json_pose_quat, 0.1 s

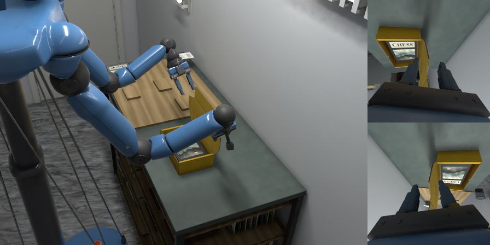R 612 -181 225, 24 53 -82, -96 1 -27, 46. L 612 177 225, 23 -54 -81, 96 0 27, 46. Base. Camera 22 -1282 1189, 30 75 -59, 93 -36 1
{"right": {"position": [0.612, -0.181, 0.225], "rotation": [0.287, -0.699, 0.648, 0.097], "gripper": 0.046}, "left": {"position": [0.612, 0.177, 0.225], "rotation": [0.288, 0.698, 0.648, -0.103], "gripper": 0.046}, "base": [0.000, 0.000, 0.000]}

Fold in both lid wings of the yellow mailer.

{"right": {"position": [0.611, -0.181, 0.225]}, "left": {"position": [0.611, 0.177, 0.226], "rotation": [0.288, 0.698, 0.647, -0.102]}}
